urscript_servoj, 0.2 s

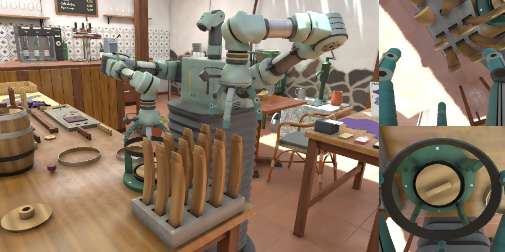R joints 98 7 -99 104 -113 96 8, 409 49 141, 1 0 -100, -51 -86 -1, 142, tips 0 -98 135, 86 49 136, -86 50 136. L joints -7 122 19 114 -89 104 -93, 350 407 332, 0 0 -100, 0 -100 0, 142, tips 0 82 147, 71 -41 147, -71 -41 147. Torso joints 372. Base. Camera 966 925 545, -63 -72 -30, -76 65 3
servoj([1.7156, 0.1179, -1.7332, 1.8178, -1.9806, 1.6683, 0.1375]) # right
rq_move(0) # right
set_thumb([0.000, -0.098, 0.135]) # right
set_index([0.086, 0.049, 0.136]) # right
set_middle([-0.086, 0.050, 0.136]) # right
servoj([-0.1156, 2.1290, 0.3242, 1.9869, -1.5616, 1.8129, -1.6162]) # left
rq_move(0) # left
set_thumb([0.000, 0.082, 0.147]) # left
set_index([0.071, -0.041, 0.147]) # left
set_middle([-0.071, -0.041, 0.147]) # left
set_torso([0.372])
set_base([0.000, 0.000, 0.0000])

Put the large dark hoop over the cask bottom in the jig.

servoj([1.7072, 0.0885, -1.7241, 1.8498, -1.9899, 1.6683, 0.1942]) # right
set_thumb([0.000, -0.075, 0.145]) # right
set_index([0.053, 0.031, 0.149]) # right
set_middle([-0.052, 0.030, 0.149]) # right
servoj([-0.1180, 2.1304, 0.3263, 1.9872, -1.5604, 1.8115, -1.6143]) # left
